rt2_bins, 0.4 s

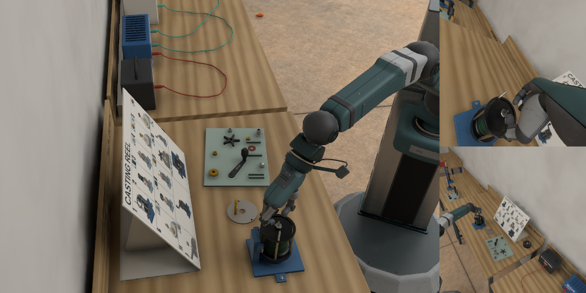R 706 -336 134, 3 -2 -100, 88 -48 4, 14, tips 17 27 107, 17 67 108, 6 43 74. Base. Camera 1394 -197 969, -69 -28 -66, -38 92 0

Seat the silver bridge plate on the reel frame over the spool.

0 128 128 138 128 128 128 219 128 128 128 128 128 128 128 128 128 128 128 128
